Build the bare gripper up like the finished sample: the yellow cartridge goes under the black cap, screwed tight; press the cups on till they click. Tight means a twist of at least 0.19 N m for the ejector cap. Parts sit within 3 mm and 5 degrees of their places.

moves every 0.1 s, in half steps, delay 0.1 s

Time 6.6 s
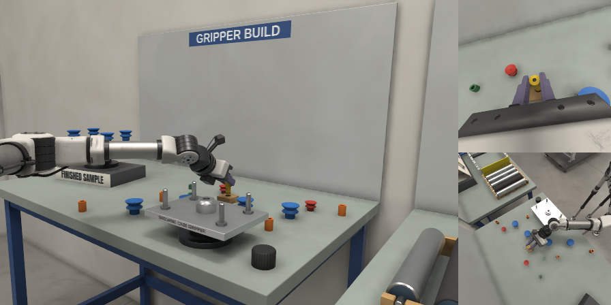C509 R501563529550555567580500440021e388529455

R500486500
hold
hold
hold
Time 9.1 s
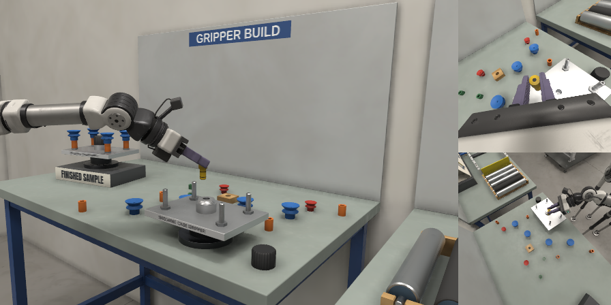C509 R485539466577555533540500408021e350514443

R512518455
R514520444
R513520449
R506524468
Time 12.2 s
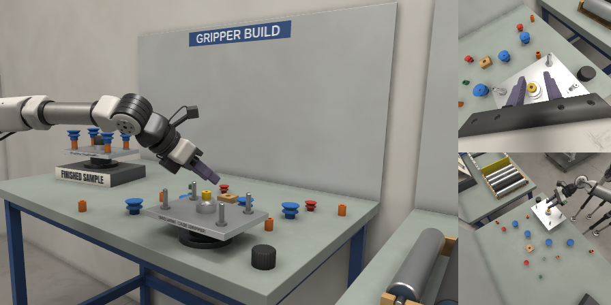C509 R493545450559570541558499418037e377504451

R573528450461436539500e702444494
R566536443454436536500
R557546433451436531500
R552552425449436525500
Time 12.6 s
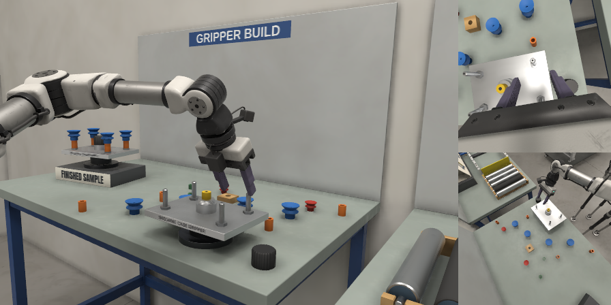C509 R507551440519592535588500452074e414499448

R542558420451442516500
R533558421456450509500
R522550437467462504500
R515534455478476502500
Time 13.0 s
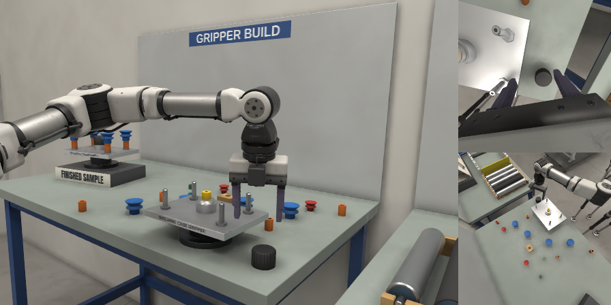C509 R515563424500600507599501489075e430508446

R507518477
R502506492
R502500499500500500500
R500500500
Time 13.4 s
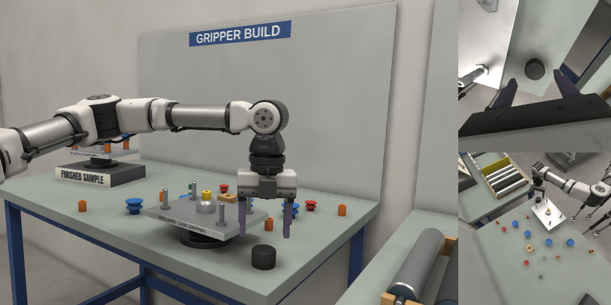C509 R517566420499600501600501496075e431510446

hold
R498508501
R501522502
R501540502
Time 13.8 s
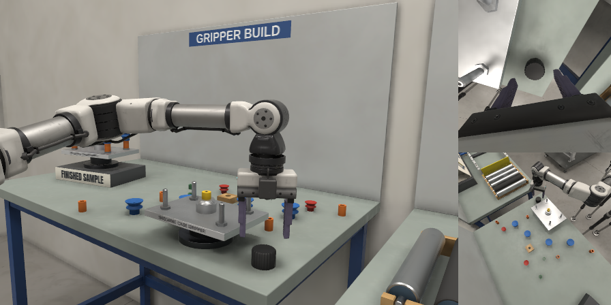C509 R517567420499600501600501496075e431511446

R501550502
R498548501
R498540501
R500526500
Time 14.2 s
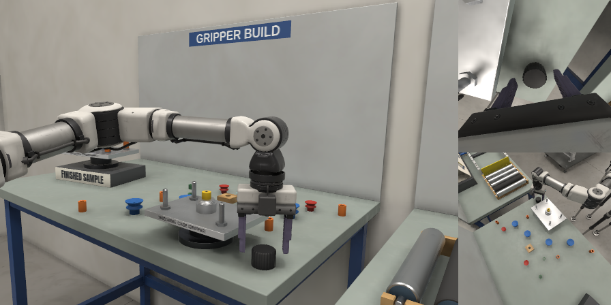C509 R517576420499600501600501496075e431515446

hold
hold
hold
R500500500500500500460
R500500500500500500460
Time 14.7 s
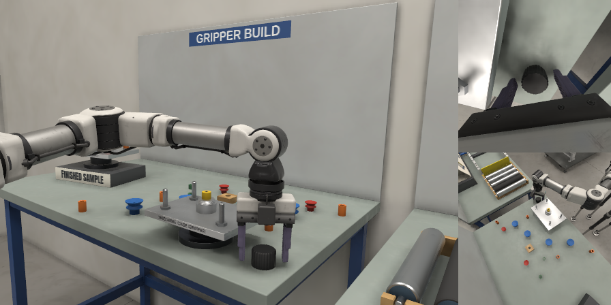C509 R517579420499600501600501496075e431516447

R500500500500500500460
hold
R501500502500500500460
R501500502500500500460
R500500500500500500490
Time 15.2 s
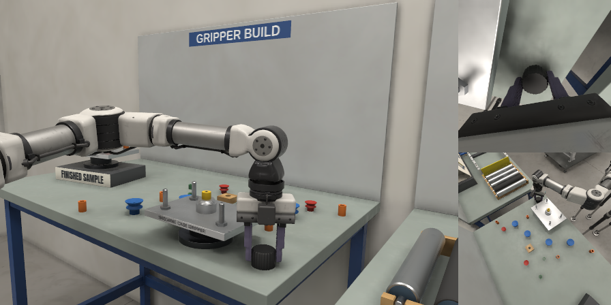C509 R517578421499600501600501496048e431516447

R499500498500500500490
R500494500500500500490
R500482500
R500466500
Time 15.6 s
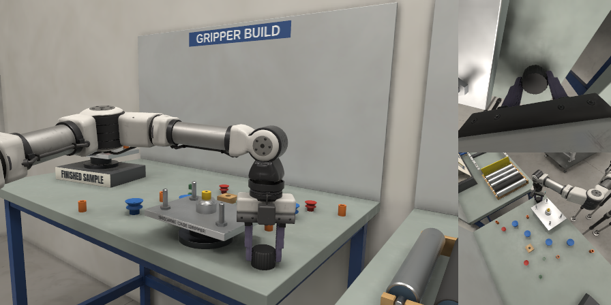C509 R517578421499600501600501496048e431515446

R500456500
R500456500
R500466500
R500480500
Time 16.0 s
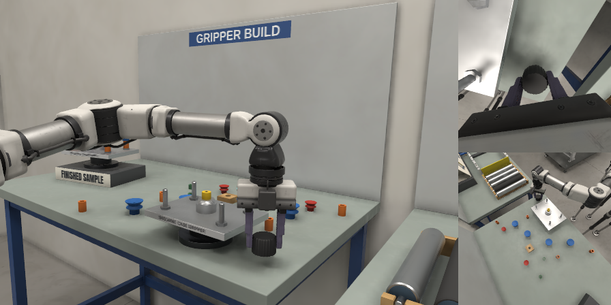C509 R517570420499600501600501496048e431511446

hold
hold
hold
R499478503500494500500
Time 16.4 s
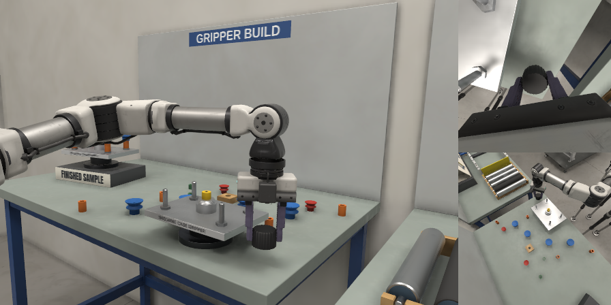C509 R517568421499600501600501496048e431510446

R500456507500488500500e494486499
R495440522499478498500
R489440535500470500500
R486446546500464500500
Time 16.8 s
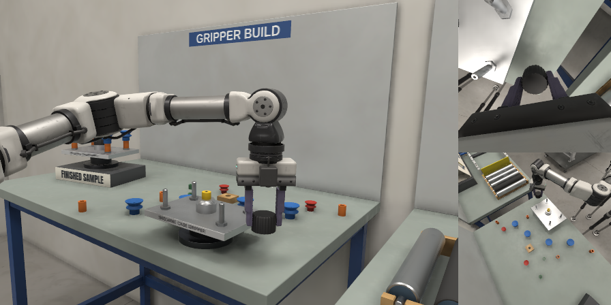C509 R516558425499600501599500510048e429506446

R483454548500462500500
R480466550500462500500
R477470550500462500500
R473474547500462500500
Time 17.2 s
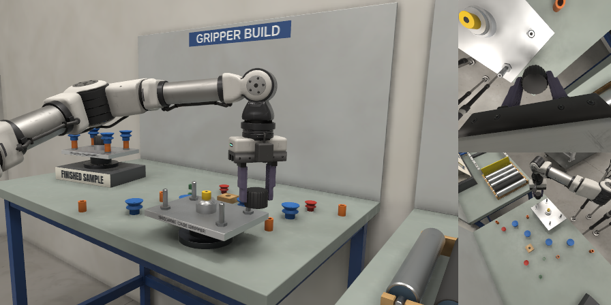C509 R512550434499600500593500536048e424502446

R469476548500462500500
R464480544501462502500
R460484542501462502500
R453490539500462500500
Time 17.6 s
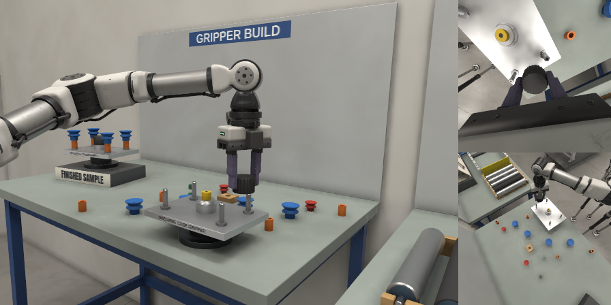C509 R505546443499600501580500560048e416498448

R446492538500462500500
R440496533500464500500
R437500528500466500500
R444504523500472500500
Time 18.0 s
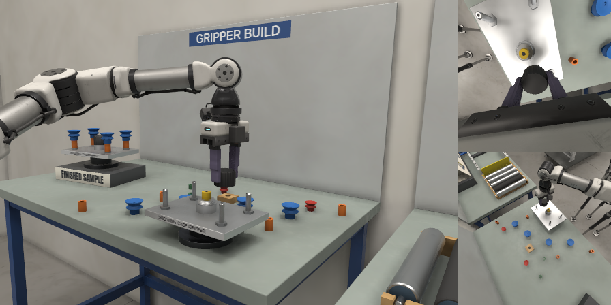C509 R493545450499600501563500578048e404496449

R457504518498480501500
R476502508
R492502503
R498500501
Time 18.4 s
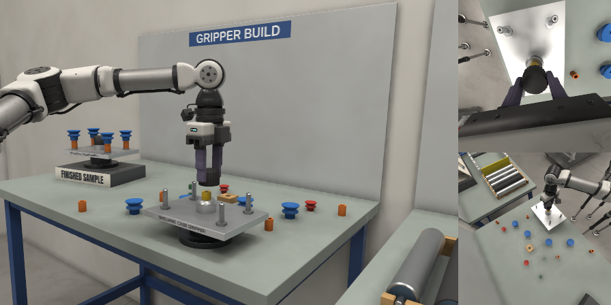C509 R488545452499600500555501583048e399496449

hold
R500500500
R497508502
R491522508e490516506
R490534511e489524509
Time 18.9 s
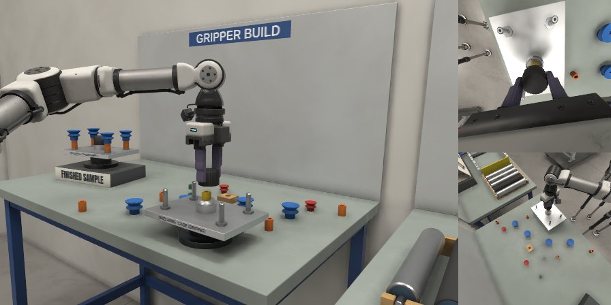C509 R487546453499600500556501583048e398497450

R494538506
R498530501
hold
hold
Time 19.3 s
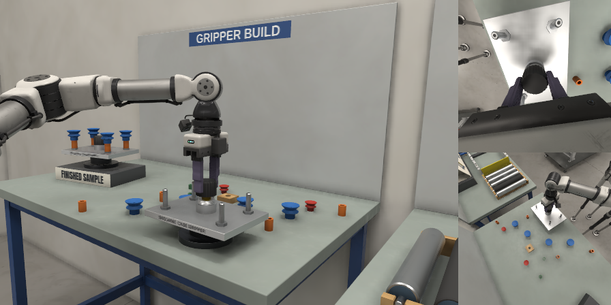C509 R486553454499600500556501583048e397500451

hold
R501502502502498499500
R501506502
R500512500
R500518500
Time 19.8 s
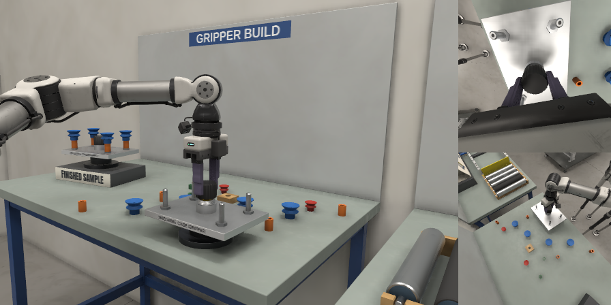C509 R486554454499600501555500584048e396501451

R500514500
hold
hold
R500502500500530500500
